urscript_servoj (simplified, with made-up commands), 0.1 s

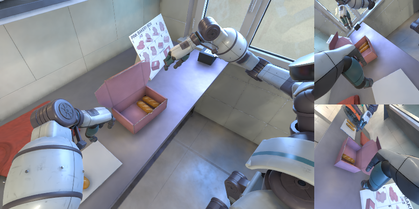R joints 92 43 -38 117 74 -76 -23, 726 -101 202, 37 3 -93, 25 96 13, 22, tips 22 29 153, 23 87 155, 8 54 93. L joints 106 77 -65 107 115 -68 -60, 660 370 137, 15 -1 -99, -14 99 -2, 36, tips 22 -19 153, 21 -96 154, 9 -54 93. Torso joints 290. Camera 237 505 738, 47 -49 -73, -69 -72 4
right: servoj([1.6009, 0.7553, -0.6609, 2.0436, 1.2939, -1.3233, -0.4029])
right: rq_move(209)
right: set_thumb([0.022, 0.029, 0.153])
right: set_index([0.023, 0.087, 0.155])
right: set_middle([0.008, 0.054, 0.093])
left: servoj([1.8540, 1.3458, -1.1428, 1.8725, 2.0079, -1.1885, -1.0406])
left: rq_move(178)
left: set_thumb([0.022, -0.019, 0.153])
left: set_index([0.021, -0.096, 0.154])
left: set_middle([0.009, -0.054, 0.093])
set_torso([0.290])

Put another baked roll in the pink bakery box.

right: servoj([1.6024, 0.7548, -0.6617, 2.0432, 1.2933, -1.3249, -0.4022])
right: set_index([0.022, 0.087, 0.154])
left: servoj([1.8464, 1.4160, -1.1433, 1.8081, 2.0782, -1.2458, -1.1390])
left: rq_move(177)
left: set_index([0.021, -0.097, 0.154])
left: set_middle([0.009, -0.054, 0.092])
